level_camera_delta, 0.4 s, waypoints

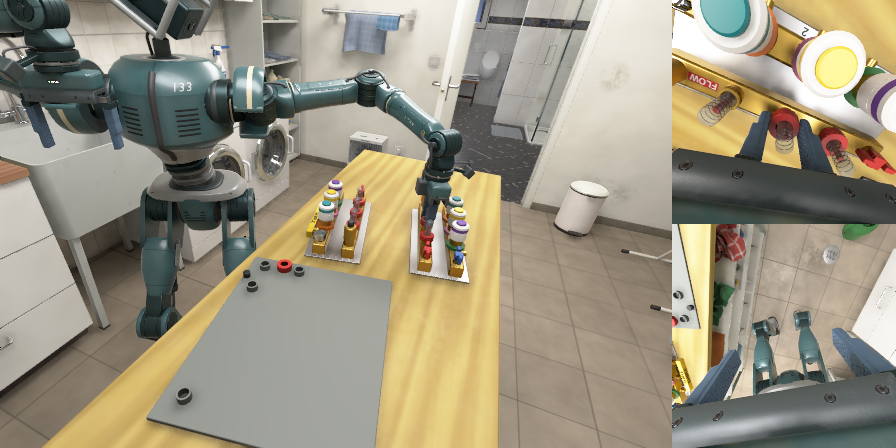R -454 231 622, 0 100 0, -100 0 -9, 110. L 270 457 788, 0 100 1, 0 1 -100, 33. Base. Camera 1383, 3 52 85, 100 -6 0

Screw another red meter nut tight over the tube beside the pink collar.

R501499500500500500500 L500501500500512500467 B500500500
